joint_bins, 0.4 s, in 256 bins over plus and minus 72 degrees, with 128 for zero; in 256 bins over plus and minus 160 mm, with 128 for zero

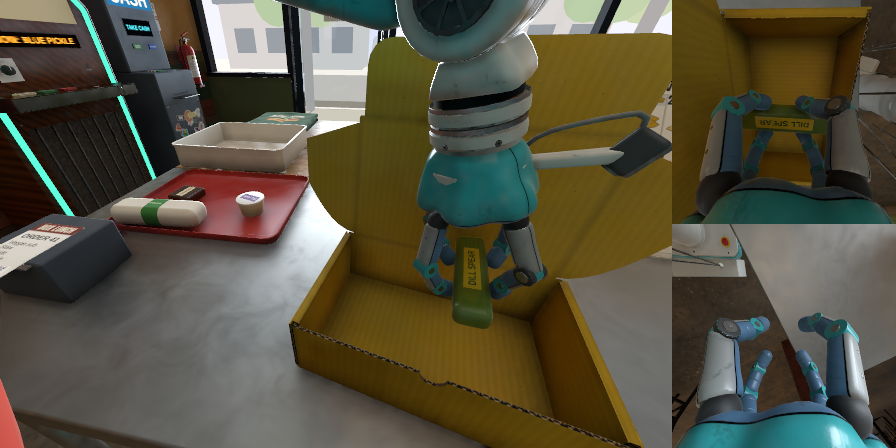R joints 67 81 -73 138 -105 70 -61, 352 -271 174, 20 9 -98, 71 -70 8, 46, tips 0 -30 123, 29 0 123, 0 29 123, -30 0 123. L joints 81 38 -86 116 -108 65 -25, 373 44 126, 11 -23 -97, -54 -83 13, 40, tips 0 26 123, 27 0 123, 0 -28 123, -29 0 123. Torso joints 489. Base. Head 34 34. Camera 150 50 302, 69 46 -56, 56 -83 0

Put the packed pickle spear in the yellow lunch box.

128 128 128 128 128 128 128 93 128 128 128 128 128 128 128 128 128 128 128 128 126 107 126 105 125 126 125 51 128 128 128 128 127 128 128 128 128 128 127 127 128 128 128 128 128 128
